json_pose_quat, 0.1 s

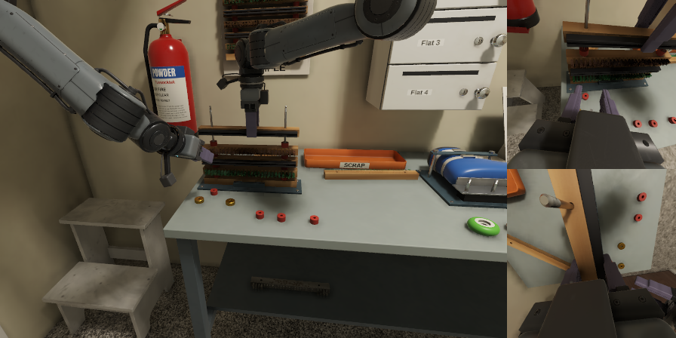R 224 -29 187, -1 0 -100, -100 0 1, 44. L 118 97 144, 79 -21 -58, -26 -97 0, 36. Base. Camera -514 -140 402, 90 14 -41, 14 -99 -3
{"right": {"position": [0.224, -0.029, 0.187], "rotation": [0.003, 0.708, -0.706, -0.001], "gripper": 0.044}, "left": {"position": [0.118, 0.097, 0.144], "rotation": [0.061, 0.880, -0.117, 0.457], "gripper": 0.036}, "base": [0.000, 0.000, 0.000]}

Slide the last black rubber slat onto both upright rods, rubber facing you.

{"right": {"position": [0.225, -0.029, 0.168], "rotation": [0.000, 0.708, -0.706, -0.002], "gripper": 0.029}}
